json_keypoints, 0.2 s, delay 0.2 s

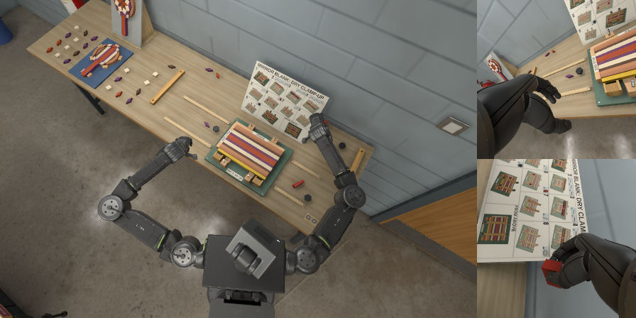R 724 -317 202, 28 -45 -85, 93 34 12, 13, tips 12 26 104, 20 52 105, 5 51 105, -8 35 47, -18 36 43. L 523 290 230, 0 0 -100, -100 0 0, 40, tips 13 -13 105, 20 -66 105, 6 -65 105, -8 -34 55, -18 -33 50. Base. Camera 12 14 1355, 39 3 -92, 8 -100 0
{"right": {"points": [690.0, -262.9, 303.4, 708.4, -322.7, 199.7, 738.7, -311.6, 203.7], "thumb": [12.0, 26.4, 104.2], "index": [19.5, 52.2, 104.9], "middle": [4.8, 51.0, 104.7], "ring": [-8.0, 35.2, 46.8], "little": [-18.5, 35.5, 42.6]}, "left": {"points": [523.6, 290.2, 350.4, 493.3, 290.0, 230.5, 553.2, 289.9, 230.3], "thumb": [13.1, -13.2, 105.0], "index": [19.5, -66.2, 104.9], "middle": [5.5, -65.3, 105.0], "ring": [-8.3, -33.8, 55.2], "little": [-18.1, -33.0, 50.0]}, "base": [0.0, 0.0, 0.000]}

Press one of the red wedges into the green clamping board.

{"right": {"points": [685.0, -209.3, 315.5, 704.7, -235.4, 199.6, 723.9, -232.4, 204.0], "thumb": [12.7, 39.5, 100.2], "index": [18.9, 46.4, 103.4], "middle": [5.2, 44.3, 102.0], "ring": [-8.1, 35.3, 46.7], "little": [-18.2, 35.5, 42.5]}, "left": {"points": [523.5, 290.1, 350.8, 493.1, 289.9, 230.9, 553.3, 289.8, 230.7], "thumb": [13.2, -13.2, 105.0], "index": [19.6, -66.3, 105.1], "middle": [5.5, -64.6, 105.0], "ring": [-8.4, -33.4, 55.1], "little": [-17.8, -32.9, 49.3]}}
